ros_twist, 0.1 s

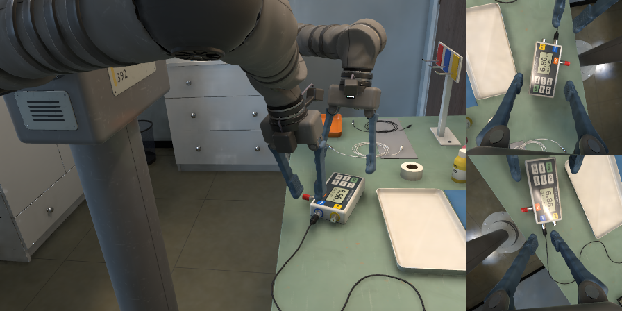R 436 -29 89, 19 12 -97, 95 -29 14, 30. L 503 96 85, -10 -33 -94, -96 30 0, 94. Camera 490 -672 489, -26 86 -44, 96 25 -9

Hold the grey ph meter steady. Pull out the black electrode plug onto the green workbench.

right_twist: {linear: {x: 0.013, y: -0.004, z: -0.069}, angular: {x: 0.00, y: 0.00, z: 0.00}}
right_gripper: {position: 0.030}
left_twist: {linear: {x: -0.004, y: -0.013, z: -0.080}, angular: {x: 0.00, y: 0.00, z: 0.00}}
left_gripper: {position: 0.094}
